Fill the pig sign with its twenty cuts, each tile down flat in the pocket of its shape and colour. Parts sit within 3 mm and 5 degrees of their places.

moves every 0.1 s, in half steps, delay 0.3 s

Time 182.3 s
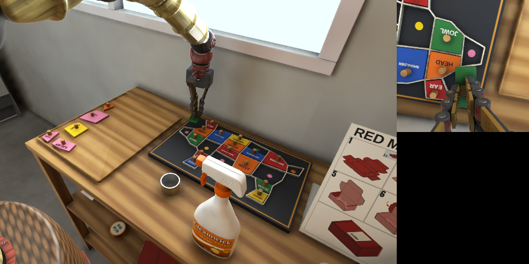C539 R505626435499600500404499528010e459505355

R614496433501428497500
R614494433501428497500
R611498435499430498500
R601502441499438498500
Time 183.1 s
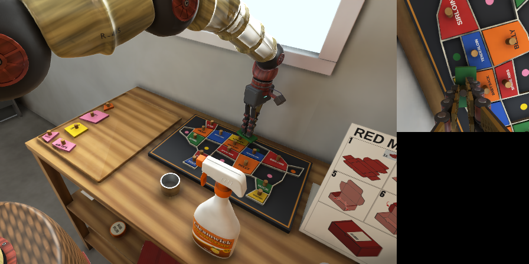C539 R553627410499600500426499433010e484515342

R503518496499498498500
R496510497
hold
hold
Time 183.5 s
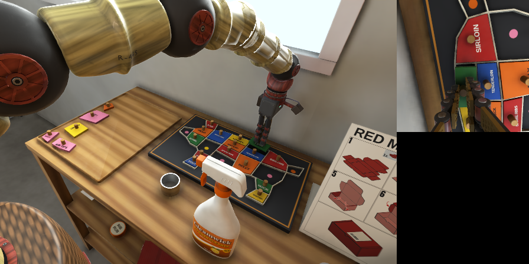C539 R562632405499600500437500422010e489521340

hold
hold
hold
R496496497
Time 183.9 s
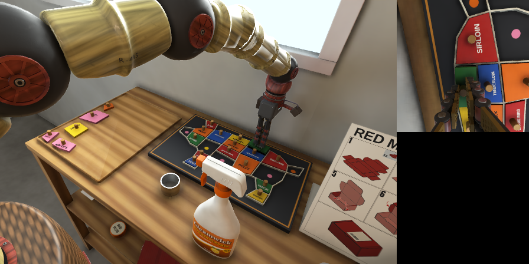C539 R562634405500600500438500422010e489522340

hold
hold
hold
hold
R498500496500498500500
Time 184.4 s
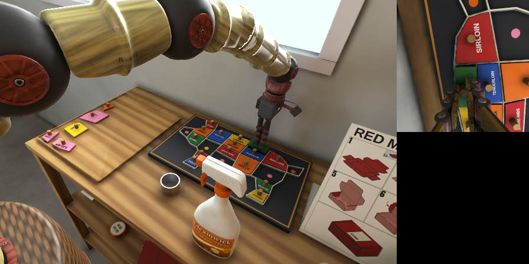C539 R562634405500600500438500422010e489522340

R498504496500496500500
R498508496500496500500
R498508496
R498508496502498499500
R498508496
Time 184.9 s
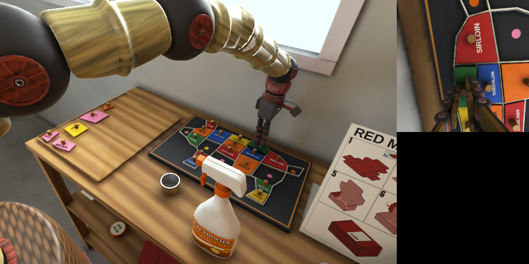C539 R562634405500600500439500421010e489523341

R498506496
R498504496
hold
hold
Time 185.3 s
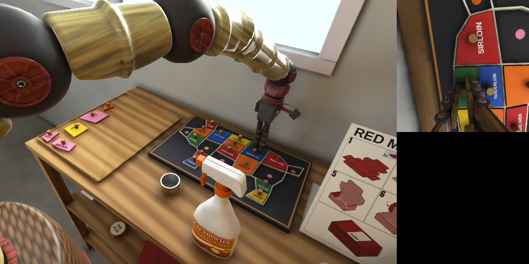C539 R562637405500600500440500420010e489524341

R498502496500500500524
hold
R498500496
hold
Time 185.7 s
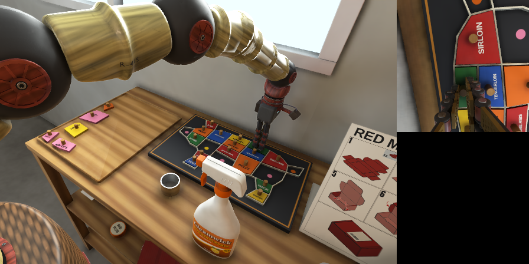C539 R562637405500600500440500420010e489524341

R498496496
R498490496
R498484496
R496478497
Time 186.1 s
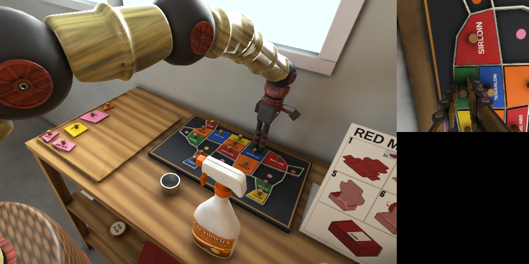C539 R562638405500600500440500420019e489525341

R491468500
R481464502
R458470509
R432478515500498500500
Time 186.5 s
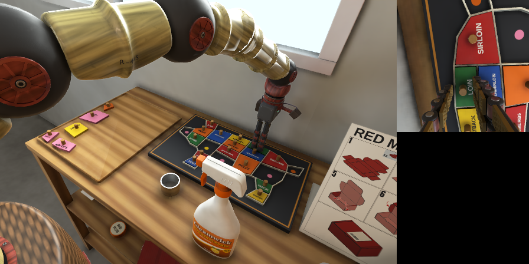C539 R562635404500600500440500420034e489523340

R401488525500496500500
R383492529500494500500
R371496532500494500500
R370496533500494500500
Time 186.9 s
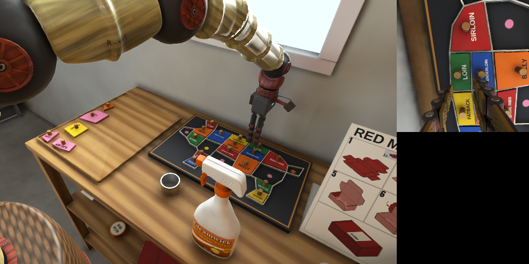C539 R554630406500600500440500420034e484514341

R369496531499494503500
R370496530499494503500
R370496530501494502500
R370496530501494502500
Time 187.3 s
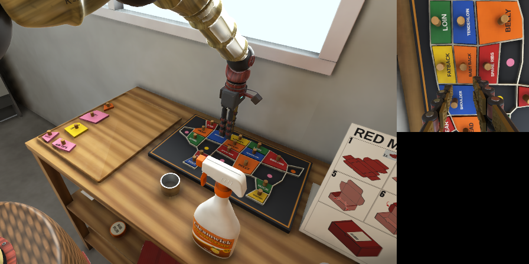C539 R528630413501600500444501417034e470503344

R370496530501494502500
R370496530501494502500
R369496531499494503500
R371496532499494503500
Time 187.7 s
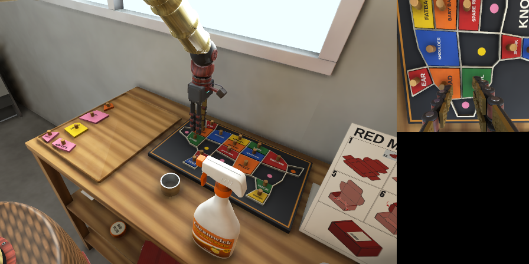C539 R501630420501600500447501415034e456496348

R371496532501494502500
R370498530501494502500
R370496530501494502500
R370496530501494502500
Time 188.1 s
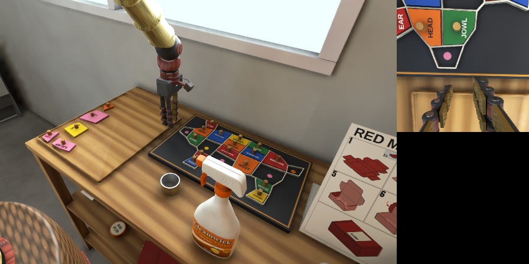C539 R474630426501600500451500413034e442492352

R369494531501494502500
R369496531501494502500
R371496532501494502500
R370500530501494502500
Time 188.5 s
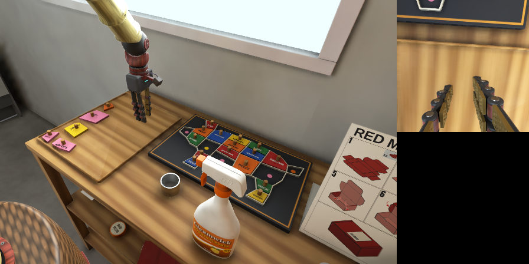C539 R446630433501600500455500411034e428491355

R370504530501494502500
R372510529501494502500
R387512527501494502500
R406514522501494502500
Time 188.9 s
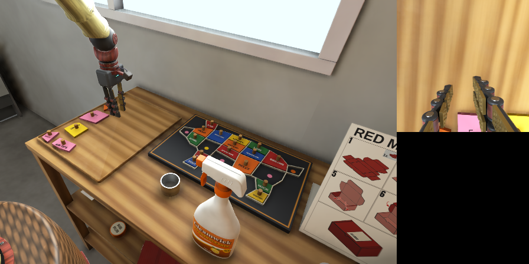C539 R419630440501600500459500409034e414493359

R436510515
R461506507
R485500501
hold
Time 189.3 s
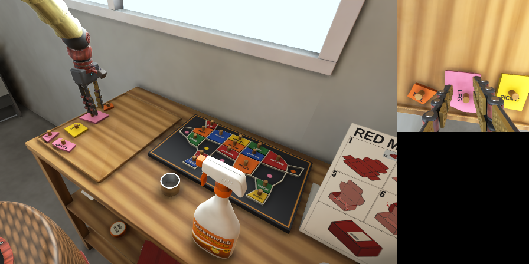C539 R395633446501600500463500407034e402498363

R501496497
hold
hold
hold
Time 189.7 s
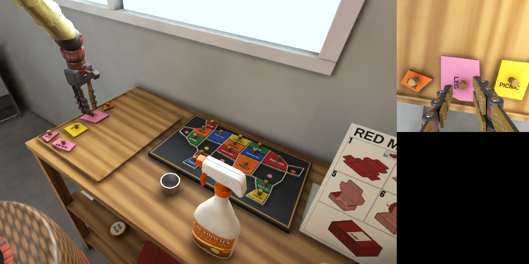C539 R390635447500600500463500407034e399500364

R501494497
R503494496
hold
hold
hold
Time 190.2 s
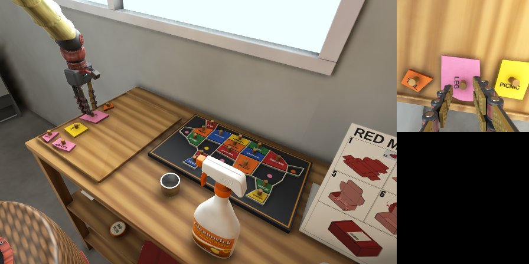C539 R390635447500600500463500407034e399500364

R499518498500500500466
R500534496
R500530496
R501508497
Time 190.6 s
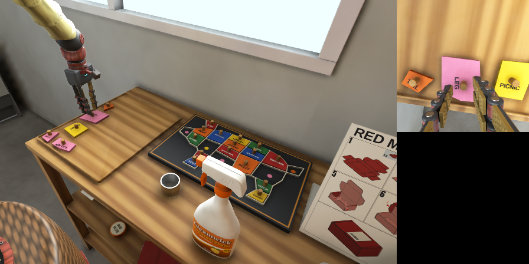C539 R390634447500600500463500407034e399500364

hold
hold
hold
hold
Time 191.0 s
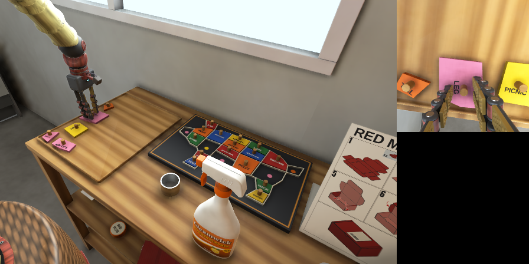C539 R390640447500600500463500407031e399504366

hold
R499484498
R501468497
R510450493500502500500
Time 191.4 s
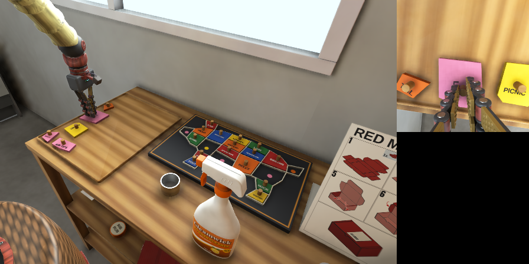C539 R391640447500600500463500407011e399503365

R524442484500506500500
R550444474500518500500
R574454465500530500500
R599474456498546501500
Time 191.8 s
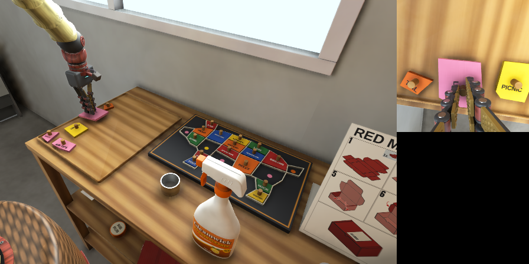C539 R391635447500600500463500407010e400500364

R613488449498558501500
R619498444500564500500
R621498443499566498500
R619496444499568498500
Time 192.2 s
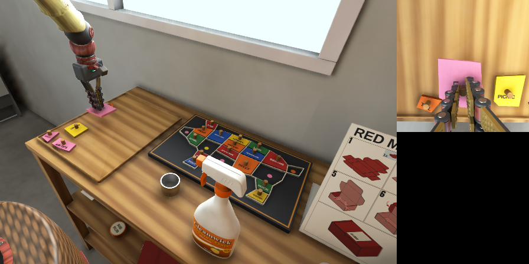C539 R405626441500600501444500417010e408491358

R620494445499568498500
R620496445499568498500
R622496445500568500500
R622496445500566500500
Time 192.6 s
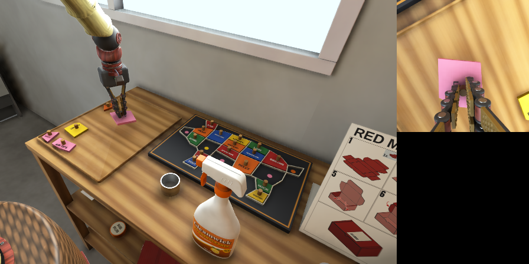C539 R431626430499600500412500452010e420486352

R621496443499566498500
R619496444499568498500
R619496444499568498500
R620496445499568498500
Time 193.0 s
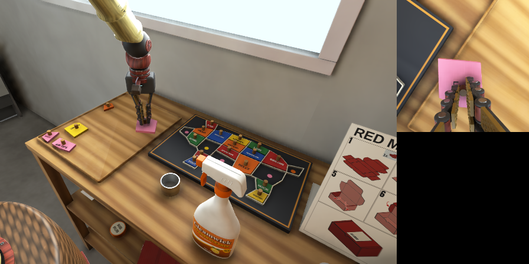C539 R456626419499600501400499499010e434484346

R620496445499566498500
R622496445499566498500
R622496445500568500500
R620496445500568500500
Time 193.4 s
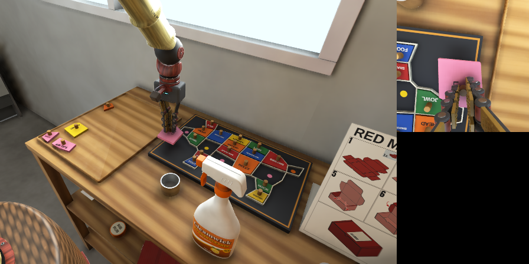C539 R481626408499600500411499546010e446484341

R620496445499568498500
R619496444499566498500
R619496444499566498500
R622496445501568497500
